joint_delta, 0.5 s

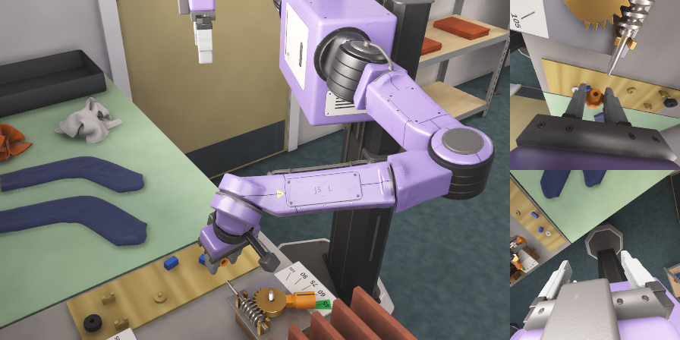R joints 136 8 81 94 102 105 -133, 352 70 364, 0 0 -100, 0 -100 0, 94. L joints 104 109 66 117 -57 -84 -33, 368 433 90, 14 -32 -94, 90 44 -2, 33. Torso joints 729. Base. Camera 419 1063 749, -15 -80 -58, -98 18 0

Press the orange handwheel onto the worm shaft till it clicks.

R500501500501500500500500 L538532458408645519301490 B500500500
